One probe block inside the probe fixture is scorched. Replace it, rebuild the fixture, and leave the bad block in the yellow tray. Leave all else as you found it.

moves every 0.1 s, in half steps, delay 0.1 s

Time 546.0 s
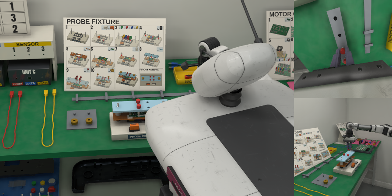C536 R566786641500600500489500599015e616738567

R500466500
R500454500
R498440499
R496428495
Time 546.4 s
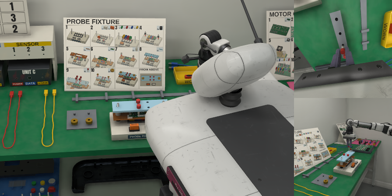C536 R566778641499600500489500599015e615734567

R491420495
R473422486
R451434477
R432458473
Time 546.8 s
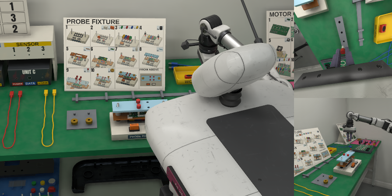C536 R563761640499600500489500599015e612726567

R423482469
R417496468
R415500467
R414502464
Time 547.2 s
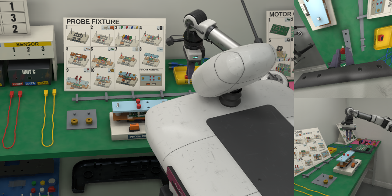C536 R548756633500600500489500599015e607722570

R414502464
R413500466
R413498466
R416500465
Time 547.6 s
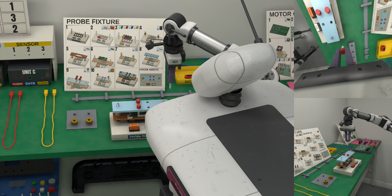C536 R529756626500600500489500599015e600719574

R423506469
R439518477
R458530484
R480532490
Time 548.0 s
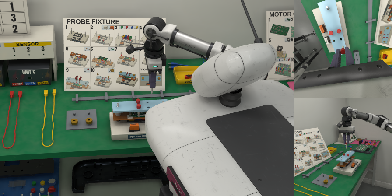C536 R513757619500600500489500599015e592718579

R495528497
R500520500
R500514500
R502508501
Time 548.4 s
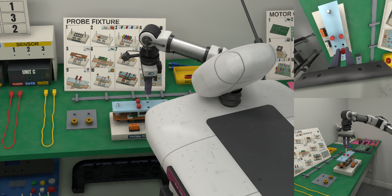C536 R510763618499600500489500599015e591720581

hold
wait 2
R500500500
R500502500
R499504502
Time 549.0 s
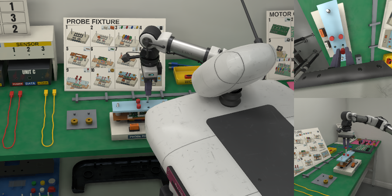C536 R511765618499600500489500599015e592721581

R499506502
R500506500
R500506500
R500506500
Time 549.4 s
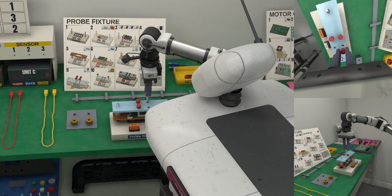C536 R510766618499600500489500599015e592721581

R500506500
R500506500
R500508500
R500510500
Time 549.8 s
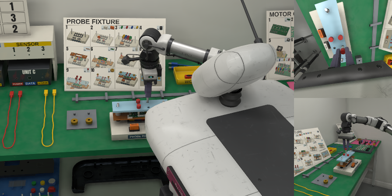C536 R510767618499600500489500599015e592722581

R499510502
R499510502
R500510500
R500512500
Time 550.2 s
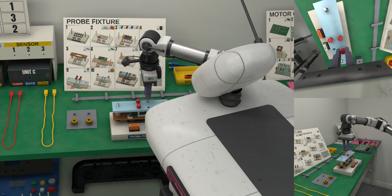C536 R510769618499600499489500599015e592723581

R500512500
R500512500
R500512500
R500512500
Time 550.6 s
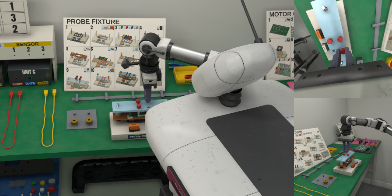C536 R510772618499600499489500599015e592724582

R500510500
R500508500
R500506500
R500506500
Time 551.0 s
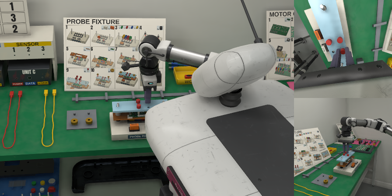C536 R510774618499600499489500599015e593725582

R502504501
R502504501
hold
hold
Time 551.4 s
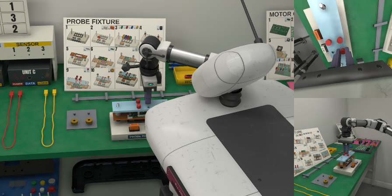C536 R510775618499600499489500599015e593725582

R499500502500500500514
R499500502500500500507
hold
hold
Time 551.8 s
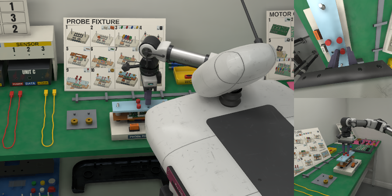C536 R510775618499600499489501599029e593725582

R500500500500500500496
hold
hold
R500500500500500500497
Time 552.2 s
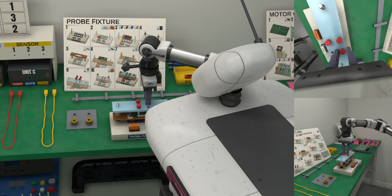C536 R510775619499600499489501599025e593725582

hold
hold
hold
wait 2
R500494500
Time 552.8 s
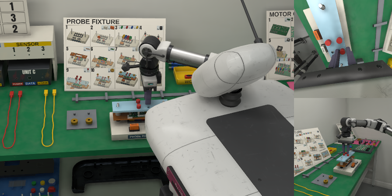C536 R510775619499600499489501599022e593725582

R500488500
R500480500
R504472500
R517466506
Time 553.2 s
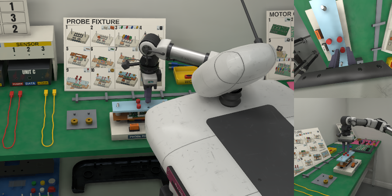C536 R510772619499600499489500599022e593724582

R537468513
R557480521
R572494528
R582500531
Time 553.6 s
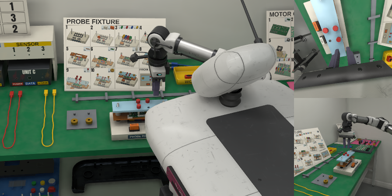C536 R520766622499600499489500599022e596722579

R585500530500500500504
R586502529
R586502529
R587502530
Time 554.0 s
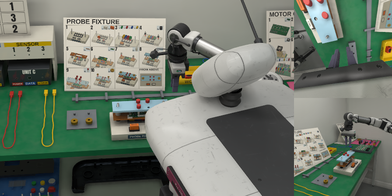C536 R538766628499600499489500599022e606725573

R586500531
R586498531
R585498533
R585502533
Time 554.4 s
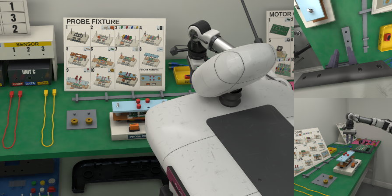C536 R556766635499600499489501599026e612727568

R585512530
R575532527
R560550520
R538558511501500498500
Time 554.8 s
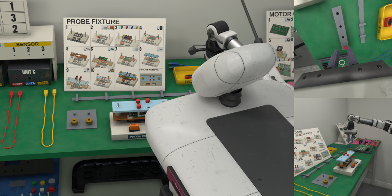C536 R573771641499600499489501599026e616730565

R518558504
R506546501
R500534500
R499524502
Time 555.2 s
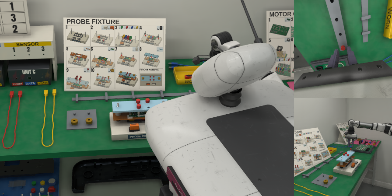C536 R577782642500600499489501599026e619736563

R500518500
R500510500
hold
hold
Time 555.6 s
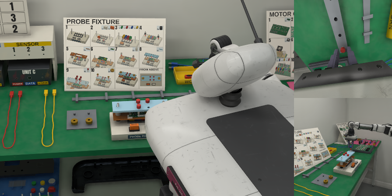C536 R577785643500600500489500599026e619738563

R503504499
R503508499
R503512499
R503512499
R503512499
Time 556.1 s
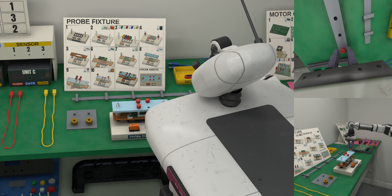C536 R577786642500600500489500599026e620739563

R500510500
R500506500
hold
hold
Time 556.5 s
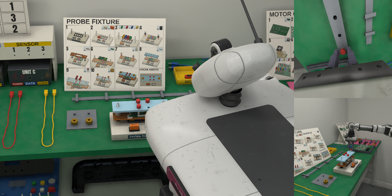C536 R578789642500600500489500599026e620740563

hold
R500500500500500500496
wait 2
R500500500500500500496
hold
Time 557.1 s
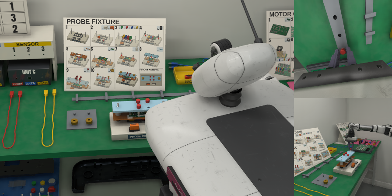C536 R578789642500600500489500599022e620740563

R500500500500500500496
hold
R500500500500500500496
hold
R500500500500500500496
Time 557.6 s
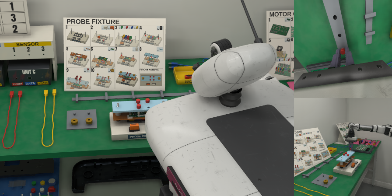C536 R578789642500600500489500599015e620740563

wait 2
R500494500
R500488500
R500478500
R500470500
R499468502
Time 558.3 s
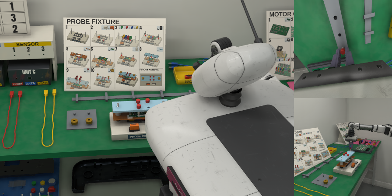C536 R578786642500600500489500599015e620738563

R500468500
R500460500
R500446500
R497434501
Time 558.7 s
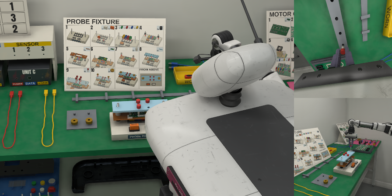C536 R578779643500600500489500599015e619735563

R492428498
R480426490
R464432483
R446448474
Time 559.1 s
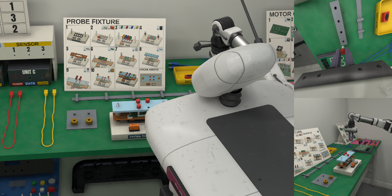C536 R576764642500600500489500599015e616727564

R430468469
R422486462
R422498459
R422500459
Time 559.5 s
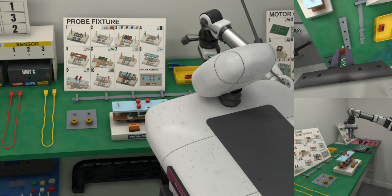C536 R562756635500600500489500599015e613722565

R419500460
R418500462
R419500464
R420498463
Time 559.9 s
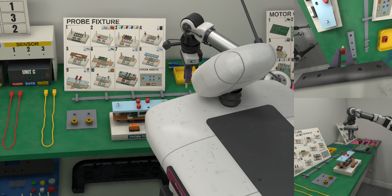C536 R545756626500600500489500599015e609720567

R420498463
R420498463
R420500463
R424502463
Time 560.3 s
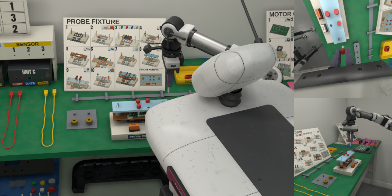C536 R527755618500600500489500599015e602717572

R432508466
R450520474
R468532483
R484534492
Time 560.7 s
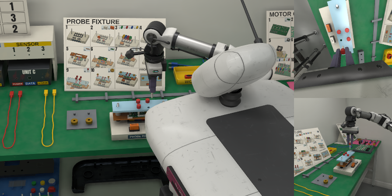C536 R513757611500600500489500599015e595715576

R493528496
R498520499
R500514500
hold
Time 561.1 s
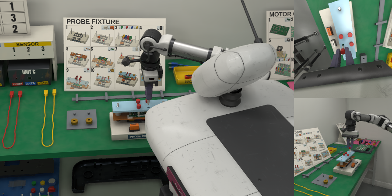C536 R511764610500600500489500599015e594717577

hold
hold
R502502501
R503504502
R503506502
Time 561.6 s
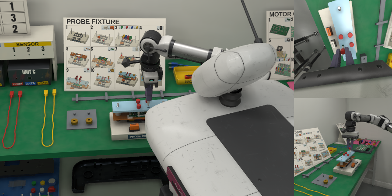C536 R511765610500600500489500599015e595718578

hold
R500506500
R500508500
R500508500
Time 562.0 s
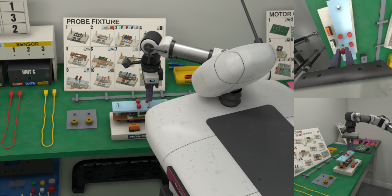C536 R511766610500600500489500599015e595718578

R500506500
R500506500
R500508500
R500508500
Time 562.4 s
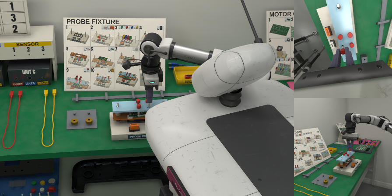C536 R511767610500600500489500599015e595719578

R500510500
R500510500
R500512500
R500512500
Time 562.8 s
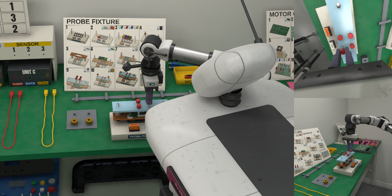C536 R511769610500600500489500599015e596720578

R500512500
R500510500
R500510500
R500512500
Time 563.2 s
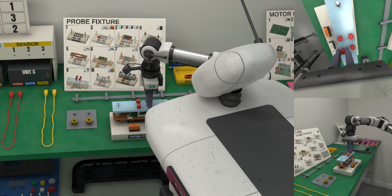C536 R511772610500600500489500599015e596721578

R500512500
R500508500
R500506500
hold
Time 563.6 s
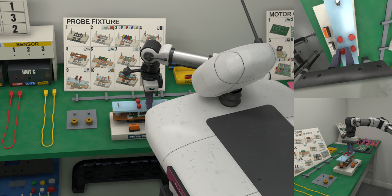C536 R511774610500600500489500599015e596722579

R499504502
hold
R500502500
hold
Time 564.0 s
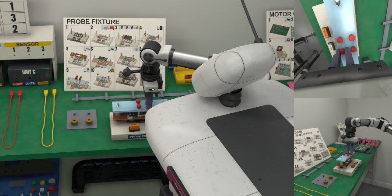C536 R511775610500600500489500599015e596722579

hold
R500502500500500500515
R500502500500500500506
hold
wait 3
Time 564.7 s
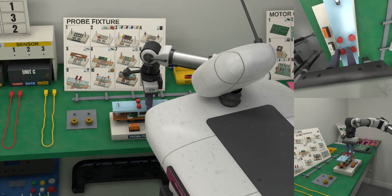C536 R511775610500600500489500599021e596722579

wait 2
R497494501
R497488501
R500480500
R500474500
R493468500
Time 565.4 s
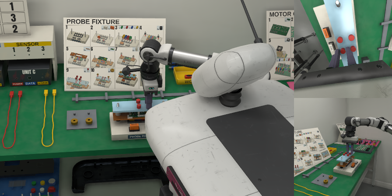C536 R511773610500600500489500599021e596721579

R478466501
R457476502500504500500
R434490504500508500500
R418500504500510500500
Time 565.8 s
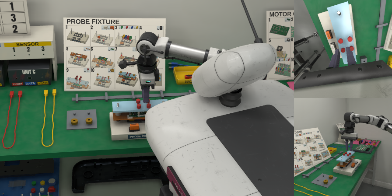C536 R506766610499600500490500599021e591718580

R411502504500510500517
R414502504500510500500e420516535
R414502504500510500500e420526535
R415502505500512500500e421516527
